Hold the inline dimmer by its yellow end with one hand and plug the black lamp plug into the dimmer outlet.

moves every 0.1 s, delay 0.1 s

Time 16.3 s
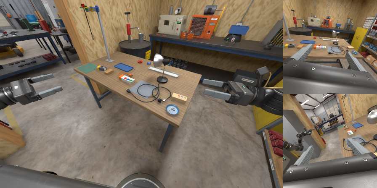C543 R562557326412507547547521586110e646586245 L398560339568507573573510432110e352601246

hold
R500498500 L500498500
R500494500e500494500 L500494500e500494500
R500488500e500487500 L500487500e500487500
R500481500e500481499 L500481500e500481500
R500476499e500477501 L500476499e499477501
R500472500e500475502 L500472500e498474502
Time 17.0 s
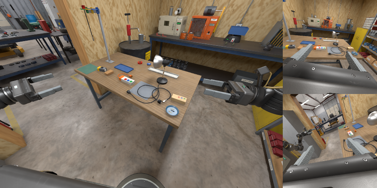C543 R562557326412507547547521586110e646585245 L398560339568507573573510432110e352601246

R500472500e500475502 L500471500e498473502
R500475500e500476501 L500475500e499475501
R500478500e500478499 L500478500e501478499
R500476500e500476500 L500477500e500477500
R500477500e500477500 L500477500e500477500
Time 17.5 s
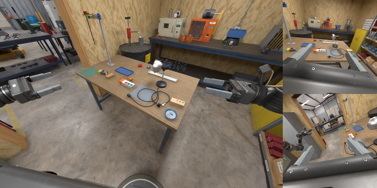C543 R562556326412507547547521586110e647585245 L398559339568507573572510432110e352600247

R500478500e500478500 L500478500e500478500
R500479500e500478499 L500478500e500478500
R500477500e500477500 L500477500e500477500
R500476500e500477500 L500476499e500477500
R500477500e500477500 L500477499e500477500
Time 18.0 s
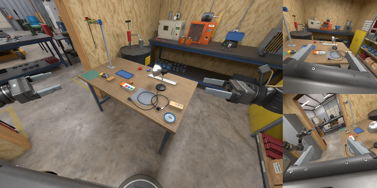C543 R562556326412507547547521586110e647585245 L398559339568507573573510432110e352600247

R500478500e500478499 L500479500e501478499
R500477500e500477499 L500478500e501477500
R500476500e500476500 L500476500e500476500
R500477499e500477500 L500476500e500477500
R500480499e500479498 L500480500e501479499
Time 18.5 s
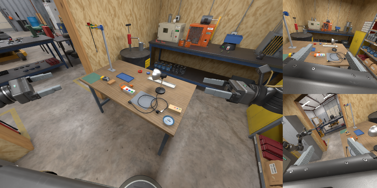C543 R561556326412507547547521586110e646585245 L398559339568507573573510432110e352600247

R500485500e499482497 L500485500e503483498
R500492500 L500492500
hold
hold
hold
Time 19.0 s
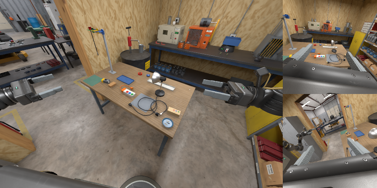C543 R561558326412507547547521586110e646586245 L398561339568507573573510432110e353602246

hold
hold
B500500501
B501500506
B503500516
B506500527
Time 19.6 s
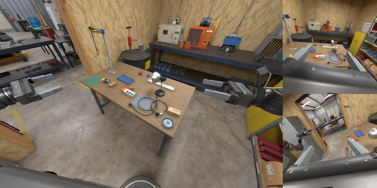C543 R562557326412507547547521586110e646586245 L398560339568507573573510432110e352602246

R499500502 L499500500 B508500537
R498500502 B510500546
L499500500 B511501555
L499500499 B513501562
B514501568
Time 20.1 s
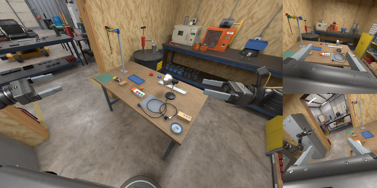C543 R561557326412507547547521586110e646586245 L398560339568507573573510432110e352601246

B516501573
R499500501 L499500500 B517501579
B518501583
B517501584
B518502586
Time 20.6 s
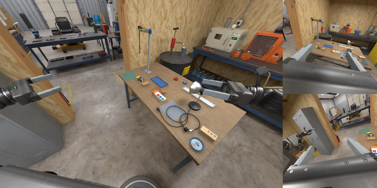C543 R561557326412507547547521586110e646586245 L397560338568507573573510432110e352601246

B518502584
B518501583
B516501578
B516501576
B515501571
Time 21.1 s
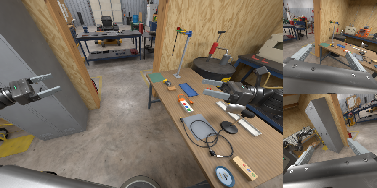C543 R561557326412507547547521586110e646586245 L397560338568507573573510432110e352601246

R500499499 B514501564
L500500500 B512501555
L501500500 B510501548
R501500499 B508501538
B506501529
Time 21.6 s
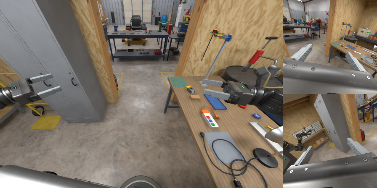C543 R561557326412507547547521586110e646586245 L398561338568507573573510432110e353601246

R501500498 L501499499 B504501518
L502499500
R502499499 B504500502
R502499499 B510500500
B519500500
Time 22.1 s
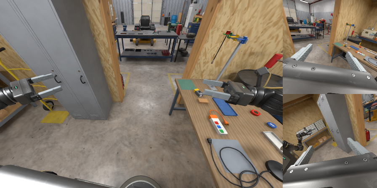C543 R561557326412507547547521586110e646586245 L398560339568507573572510432110e353602246

B527500499
L500502505 B535500498
B543500497
B550500498
B556500499
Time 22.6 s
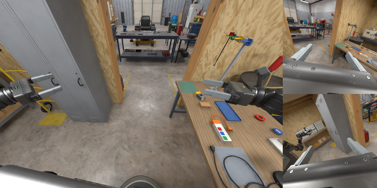C543 R562557326412507547547521586110e647586245 L398560339568507573573510432110e353602246

B561500499
B567500499
B570500500
B572500500
B574500500
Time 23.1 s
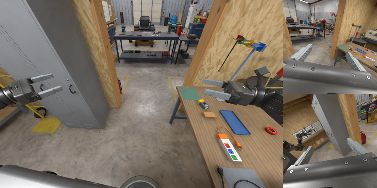C543 R562557326412507547547521586110e646586245 L398560339568507573573510432110e353601246

B575500500
B574500500
B573500500
B571500500
B568500500
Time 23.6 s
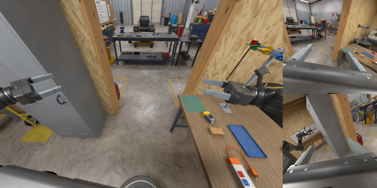C543 R562557326412507547547521586110e646586244 L398560339568507573573510432110e352601246

B564500500
B558500500
B553500500
B546500500
B538500500
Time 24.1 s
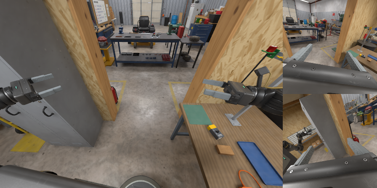C543 R562557326412507547547521586110e646586244 L398560339568507573573510432110e352601246

B531500500
B523500500
B515500500
hold
B502500497
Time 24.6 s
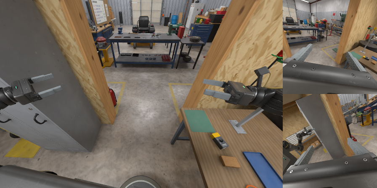C543 R562557326412507547547521586110e646585244 L398561339568507573572510432110e352601245

B502500491
B505500482
B507500473
L502501504 B509500464
R502501501 B510500456
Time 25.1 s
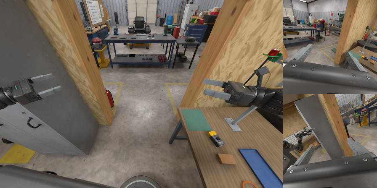C543 R562557326412507547547521586110e647586245 L398560339568507573573510432110e353602247

B512499449
L501499499 B514499442
R501500499 B516499438
B517499432
L501500501 B518499426
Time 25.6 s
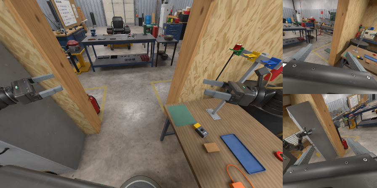C543 R562557326412507547547521586110e647586245 L398560339568507573573510432110e353601247

R501500500 B519499422
B521498418
B522498414
L501500501 B521498413
B521498414
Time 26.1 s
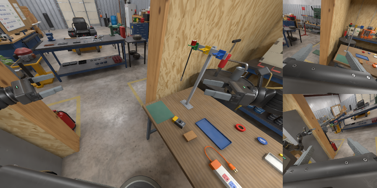C543 R562557326412507547547521586110e647585244 L399560339568507573572510432110e353601247

B522498413
R501499498 B522498414
L501500500 B521498415
B521498416
B520498420
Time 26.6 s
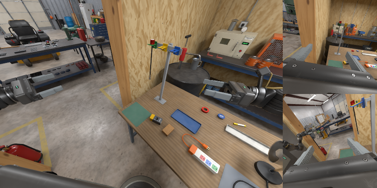C543 R562557326412507547547521586110e647585244 L399560339568507573572510432110e353601246

B520498422
B518498426
B517499432
R499500500 B516499438
B514499444
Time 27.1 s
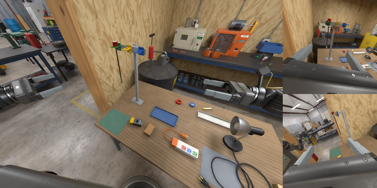C543 R562557326412507547547521586110e647585244 L399560339568507573572510432110e352601246

L499500499 B512499449
B511499457
L499499498 B509499464
B507499472
R499500500 L498500499 B505499480
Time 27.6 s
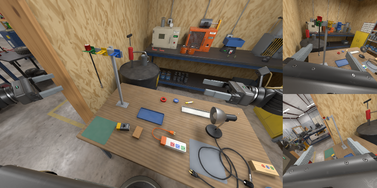C543 R562557326412507547547521586110e646585244 L398560339568507573572510432110e352601246

B503499489
R498499500 L498500498
hold
hold
hold
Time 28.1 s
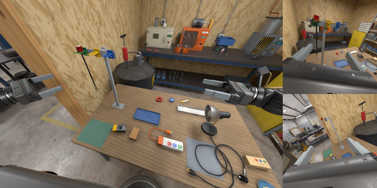C543 R562557326412507547547521586110e646586245 L398560339568507573573510432110e352601246

hold
R501515493499500497460 L507513501498503503472 B500500500
R502530485498500493460 L514528500497506505500
R503545478497499490460 L521542500495509508500
R504550475497499489466 L525548500495510509500
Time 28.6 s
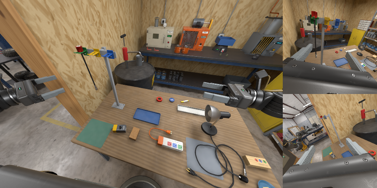C543 R562562324412511547548520585094e647585241 L400565339570511571570511429107e353601246

R504555473496499488500 L526552501494511510500
R505556473496499488500 L526553501494511510500
R505556473496499488500 L525553500494511511500
R504556472496499488500 L526553500494511511500
R504555472496499487500 L525552500494511510500
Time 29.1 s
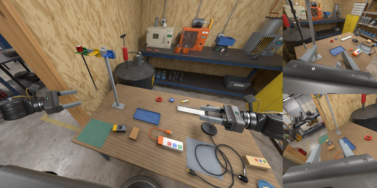C543 R564588311415530544550516585060e651582226 L413589339578528556554514417082e352601247

R505556472496499487500 L526553500493511510500
R506556473496499487500 L525553500493511511500
R505556473496499488500 L524552500494510511500e503498526
R505555473496499488500 L524552500494510511500e508504529
R505555472496499488500 L524552500494511510500e512508531
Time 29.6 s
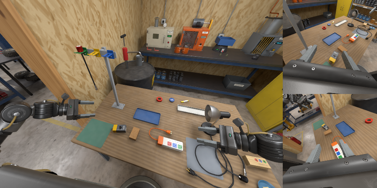C543 R566615298423549541552510585060e652579216 L425615339580547537535513407082e352598257

R506555472496499487500 L524551500494511510500e516510534
R506555472496500487500 L524551500494511510500e516508534
R506555473496500487500 L524551500494511511500e516505535
R505554473496499488500 L522549500494510511500e515501535
R505550475497499489500 L521546499495509510500e518502533
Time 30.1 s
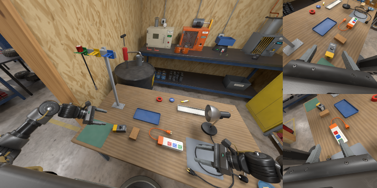C543 R569641285435566537553505585060e650583210 L437640339576563517516508402082e359602272

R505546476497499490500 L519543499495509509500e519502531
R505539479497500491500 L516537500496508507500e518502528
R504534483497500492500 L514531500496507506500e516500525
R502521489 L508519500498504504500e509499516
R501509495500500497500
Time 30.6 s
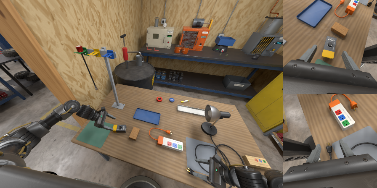C543 R571663275445577532552501585060e646591205 L445660339568573501501501400082e367603287

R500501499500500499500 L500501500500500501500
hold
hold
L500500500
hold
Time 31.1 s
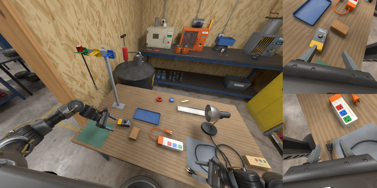C543 R571665274447579532552500586060e645592205 L447661339567574499499500400082e368602289

R499503498 L503500505500501500500
R498509496 L508502515500504500500e513496520
R497515495 L514505525500507500500e521491534
R498517496 L517506530500509500500e526485541
R500517497 L514511526500508500500e525486537
